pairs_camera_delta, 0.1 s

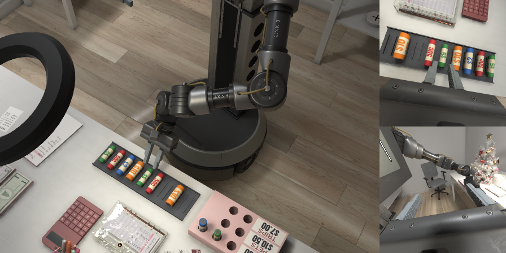R -145 -416 1318, 73 61 -30, -68 57 -46, 110. L -121 112 1329, -31 86 40, -83 -45 32, 27. Camera 1209, 0 -57 -82

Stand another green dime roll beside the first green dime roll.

R: position x=+0 y=+0 z=+0 | L: position x=-7 y=+16 z=+6 rotation rx=+0.0 ry=-0.1 rz=+0.0 grip=+1
